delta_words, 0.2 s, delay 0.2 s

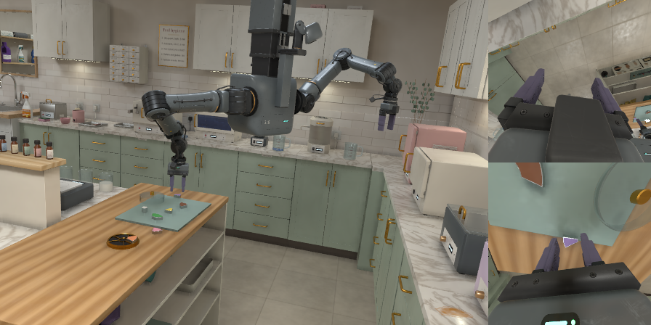R -272 570 1787, 0 100 0, -100 0 -9, 42. L 727 227 1960, 0 100 0, -71 0 -71, 94. Base. Camera 1506, 2 23 97, 100 -8 0

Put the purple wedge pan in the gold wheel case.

R down 12 L right 0 B500500500
